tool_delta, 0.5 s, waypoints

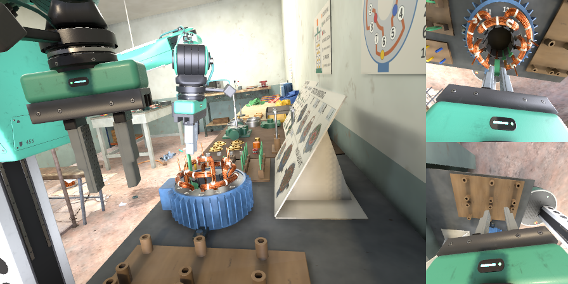R -126 90 262, 1 100 0, -100 1 -4, 32. L -74 151 593, -15 99 3, -23 -1 -97, 14. Base. Camera 1122, -3 23 97, 99 13 0

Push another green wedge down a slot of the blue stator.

R500500500500500500500 L500498516501501500486 B500500500
